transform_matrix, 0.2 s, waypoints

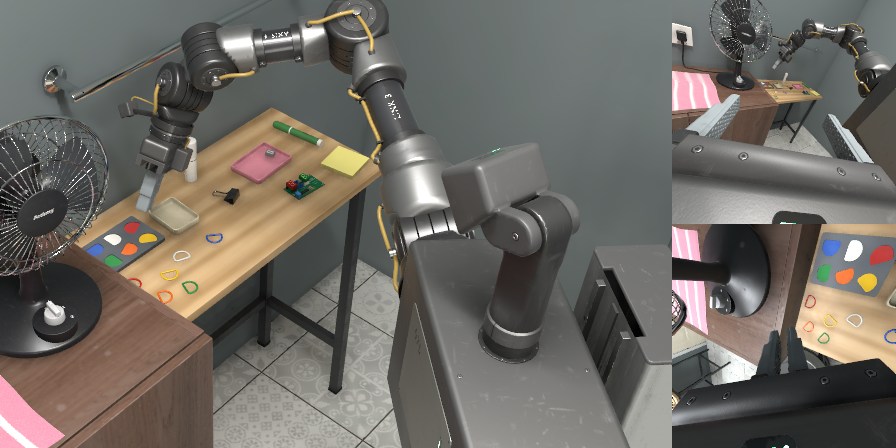R 479 -565 187, 33 31 -89, -29 -86 -41, 10. L 372 81 322, 11 -99 -10, -99 -12 11, 110. Camera 401 718 1252, -14 -74 -65, -99 12 8
right matrix: 0.896 -0.292 0.335 0.479 -0.397 -0.865 0.308 -0.565 0.200 -0.409 -0.891 0.187; gripper: 0.010
left matrix: 0.122 -0.987 0.108 0.372 -0.091 -0.119 -0.989 0.081 0.988 0.110 -0.105 0.322; gripper: 0.110

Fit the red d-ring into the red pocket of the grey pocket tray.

right matrix: 0.811 -0.506 0.294 0.473 -0.544 -0.837 0.060 -0.575 0.216 -0.209 -0.954 0.185
left matrix: 0.121 -0.987 0.108 0.372 -0.092 -0.119 -0.989 0.081 0.988 0.110 -0.105 0.322
